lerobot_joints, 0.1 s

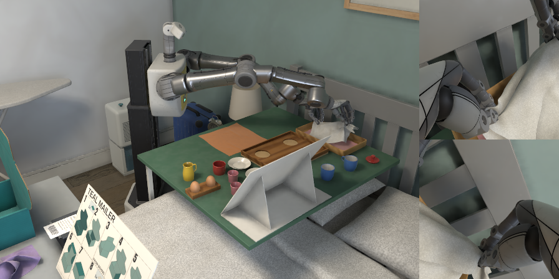R joints 105 34 -143 34 -157 -25 -86, 953 -285 127, 54 -13 -83, 63 71 30, 0, tips 17 44 136, 27 56 136, 6 53 135, -11 51 132. L joints 96 8 -94 56 52 -59 115, 839 -166 62, 26 -30 -92, -91 -39 -14, 0, tips 19 -52 131, 22 -65 136, 6 -58 134, -11 -56 132. Torso joints 551. Base. Camera 449 -2114 978, -8 88 -47, 100 8 -1
{"right_j1.pos": 105.3, "right_j2.pos": 33.7, "right_j3.pos": -143.1, "right_j4.pos": 33.7, "right_j5.pos": -156.7, "right_j6.pos": -25.4, "right_j7.pos": -86.2, "right_grip.pos": 0, "right_thumb_x.pos": 17.4, "right_thumb_y.pos": 44.4, "right_thumb_z.pos": 135.9, "right_index_x.pos": 26.8, "right_index_y.pos": 56.1, "right_index_z.pos": 136.3, "right_middle_x.pos": 5.9, "right_middle_y.pos": 52.6, "right_middle_z.pos": 135.1, "right_ring_x.pos": -11.3, "right_ring_y.pos": 51.3, "right_ring_z.pos": 131.5, "left_j1.pos": 95.5, "left_j2.pos": 8.3, "left_j3.pos": -93.8, "left_j4.pos": 56.0, "left_j5.pos": 52.3, "left_j6.pos": -59.2, "left_j7.pos": 115.2, "left_grip.pos": 0, "left_thumb_x.pos": 19.1, "left_thumb_y.pos": -52.0, "left_thumb_z.pos": 130.9, "left_index_x.pos": 22.0, "left_index_y.pos": -64.7, "left_index_z.pos": 135.8, "left_middle_x.pos": 6.1, "left_middle_y.pos": -58.2, "left_middle_z.pos": 134.0, "left_ring_x.pos": -11.0, "left_ring_y.pos": -56.2, "left_ring_z.pos": 131.5, "t1.pos": 551.1, "forward.pos": 0.0, "left.pos": 0.0, "turn_left.pos": 0.0}

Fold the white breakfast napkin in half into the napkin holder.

{"right_j1.pos": 105.5, "right_j2.pos": 34.7, "right_j3.pos": -142.3, "right_j4.pos": 34.2, "right_j5.pos": -156.0, "right_j6.pos": -25.7, "right_j7.pos": -86.3, "right_grip.pos": 0, "right_thumb_x.pos": 19.3, "right_thumb_y.pos": 57.8, "right_thumb_z.pos": 131.8, "right_index_x.pos": 23.8, "right_index_y.pos": 46.7, "right_index_z.pos": 133.1, "right_middle_x.pos": 6.6, "right_middle_y.pos": 51.3, "right_middle_z.pos": 134.4, "right_ring_x.pos": -11.4, "right_ring_y.pos": 51.2, "right_ring_z.pos": 131.5, "left_j1.pos": 96.4, "left_j2.pos": 8.2, "left_j3.pos": -93.8, "left_j4.pos": 56.2, "left_j5.pos": 52.5, "left_j6.pos": -60.6, "left_j7.pos": 114.7, "left_grip.pos": 0, "left_thumb_x.pos": 22.0, "left_thumb_y.pos": -79.9, "left_thumb_z.pos": 114.4, "left_index_x.pos": 21.3, "left_index_y.pos": -40.2, "left_index_z.pos": 124.7, "left_middle_x.pos": 5.8, "left_middle_y.pos": -49.0, "left_middle_z.pos": 129.3, "left_ring_x.pos": -11.0, "left_ring_y.pos": -56.7, "left_ring_z.pos": 131.5, "t1.pos": 551.2, "forward.pos": 0.1, "left.pos": 0.0, "turn_left.pos": 0.0}
